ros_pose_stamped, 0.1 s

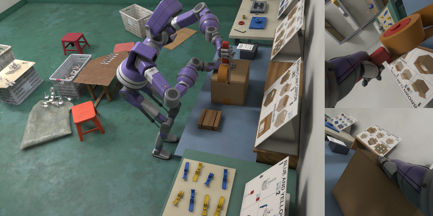R 520 7 145, 37 20 -91, 80 42 42, 30, tips 55 104 74, 27 143 97, 4 153 102, -18 145 97. L 647 -204 445, 97 -23 -3, 23 97 8, 0, tips 39 -73 98, 19 -34 103, 6 -33 72, -9 -26 76. Base. Camera 844 -1533 1326, -34 66 -67, 93 34 -14
right_pose: {position: {x: 0.5202, y: 0.0068, z: 0.1450}, orientation: {x: 0.503, y: 0.837, z: 0.186, w: 0.111}}
right_gripper: {position: 0.0297}
right_thumb: {thumb_x: 0.0551, thumb_y: 0.1037, thumb_z: 0.0743}
right_index: {index_x: 0.0268, index_y: 0.1435, index_z: 0.0968}
right_middle: {middle_x: 0.0044, middle_y: 0.1534, middle_z: 0.1020}
right_ring: {ring_x: -0.0178, ring_y: 0.1448, ring_z: 0.0974}
left_pose: {position: {x: 0.6475, y: -0.2044, z: 0.4450}, orientation: {x: 0.113, y: 0.709, z: -0.051, w: 0.694}}
left_gripper: {position: 0.0000}
left_thumb: {thumb_x: 0.0386, thumb_y: -0.0732, thumb_z: 0.0978}
left_index: {index_x: 0.0191, index_y: -0.0340, index_z: 0.1035}
left_middle: {middle_x: 0.0060, middle_y: -0.0327, middle_z: 0.0723}
left_ring: {ring_x: -0.0086, ring_y: -0.0257, ring_z: 0.0761}
base: {forward: 0.0000, left: 0.0000, turn_left: 0.000}

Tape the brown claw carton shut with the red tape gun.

right_pose: {position: {x: 0.5209, y: 0.0070, z: 0.1399}, orientation: {x: 0.503, y: 0.839, z: 0.178, w: 0.106}}
right_gripper: {position: 0.0271}
right_thumb: {thumb_x: 0.0548, thumb_y: 0.1037, thumb_z: 0.0745}
right_index: {index_x: 0.0267, index_y: 0.1416, index_z: 0.0989}
right_middle: {middle_x: 0.0044, middle_y: 0.1504, middle_z: 0.1051}
right_ring: {ring_x: -0.0184, ring_y: 0.1437, ring_z: 0.0989}
left_pose: {position: {x: 0.6470, y: -0.2002, z: 0.4239}, orientation: {x: 0.109, y: 0.712, z: -0.050, w: 0.692}}
left_thumb: {thumb_x: 0.0375, thumb_y: -0.0858, thumb_z: 0.0850}
left_index: {index_x: 0.0195, index_y: -0.0325, index_z: 0.1020}
left_middle: {middle_x: 0.0055, middle_y: -0.0353, middle_z: 0.0683}
left_ring: {ring_x: -0.0086, ring_y: -0.0251, ring_z: 0.0751}
base: {forward: 0.0000, left: -0.0001, turn_left: 0.000}
